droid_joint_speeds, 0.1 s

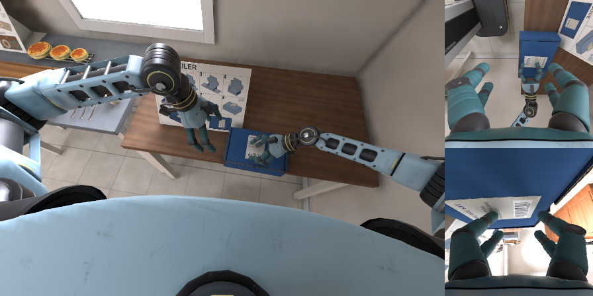R joints 48 53 -89 96 -74 35 22, 392 -100 884, 0 68 -73, -100 5 5, 59, tips 19 -39 130, 19 37 131, -19 35 131, -19 -35 131. L joints 68 51 -75 130 -96 78 73, 347 68 1091, -2 -34 -94, 100 -7 0, 90, tips 19 53 132, 19 -53 131, -19 -53 131, -19 53 131. Torso joints 843. Base. Head 6 66. Camera 110 7 1520, 41 4 -91, 11 -99 0

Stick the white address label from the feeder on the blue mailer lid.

[0.00, 0.03, -0.02, 0.05, -0.03, -0.02, 0.03, 0.37, 0.000, 0.000, 0.000, 0.000, 0.000, 0.000, 0.000, 0.000, 0.000, 0.000, 0.000, 0.000, 0.00, 0.00, 0.00, 0.00, 0.00, 0.00, 0.00, 0.19, 0.000, 0.000, 0.000, 0.000, 0.000, 0.000, 0.000, 0.000, 0.000, 0.000, 0.000, 0.000, 0.000, 0.000, 0.000, 0.00, 0.00, 0.00]
